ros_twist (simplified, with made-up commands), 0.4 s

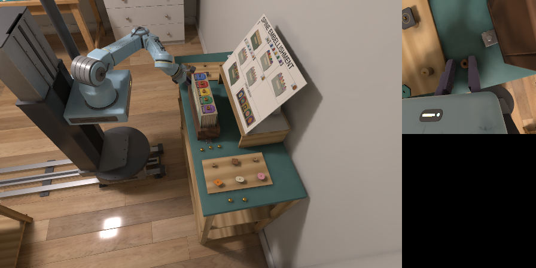R 515 45 817, 64 -6 -76, -8 -100 0, 26. Base. Camera 459 -832 1670, 8 55 -83, 99 -9 4

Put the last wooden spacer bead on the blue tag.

twist: {linear: {x: 0.000, y: 0.000, z: 0.000}, angular: {x: 0.00, y: 0.00, z: 0.00}}
gripper: {position: 0.012}
cmd_vel: {linear: {x: 0.000, y: 0.000}, angular: {z: 0.000}}
